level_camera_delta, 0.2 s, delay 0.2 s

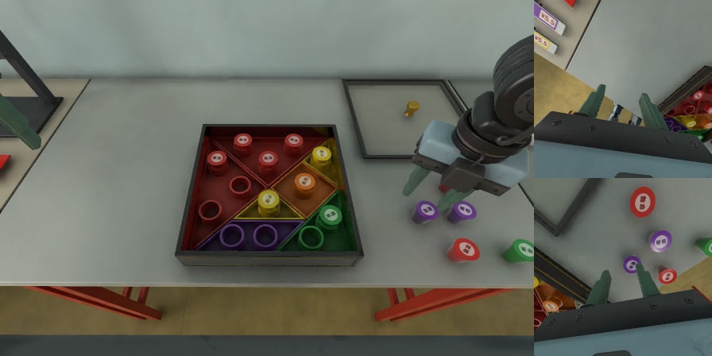R 259 353 215, -1 100 0, 87 1 -50, 44. L -341 241 219, 1 100 0, 91 -1 41, 60. Base. Head 0 55. Camera 419, 0 82 58, 100 0 0

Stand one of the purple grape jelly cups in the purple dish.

R515512490499500500500 L500500500 B500500500 E499500
